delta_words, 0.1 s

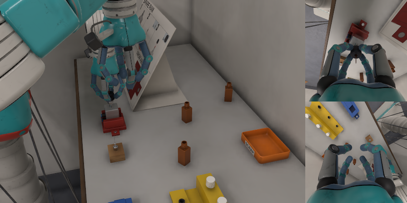R -65 285 560, 0 100 0, -33 0 95, 31, tips 0 -23 123, 22 0 123, 0 22 123, -22 0 123. L -148 468 814, 0 100 0, 9 0 100, 22, tips 0 18 123, 18 0 123, 0 -18 123, -18 0 123. Base. Camera 573, -2 52 85, 100 5 0

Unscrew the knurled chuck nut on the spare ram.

R right 0 close 1t500500499i500500500m500500500r500500500 L right 1 up 1 away 1 tipaway 0 open 4t500503499i502500499m500498499r497500499 B500500500
